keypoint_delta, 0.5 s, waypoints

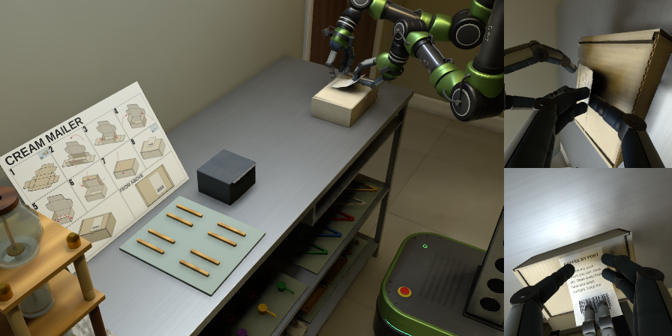R 287 779 1599, 0 100 0, 73 0 68, 36, tips 0 -27 146, 12 26 147, -12 26 147. L 347 779 1548, -67 60 44, 50 80 -33, 0, tips 0 8 146, 12 -5 146, -12 -6 145. Base. Camera 891, 0 59 80, 100 0 0

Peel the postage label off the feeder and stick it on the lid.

R495528489502500504496500498t500500500i500500500m500500500 L500500500t500494498i500505498m500505498 B500500500
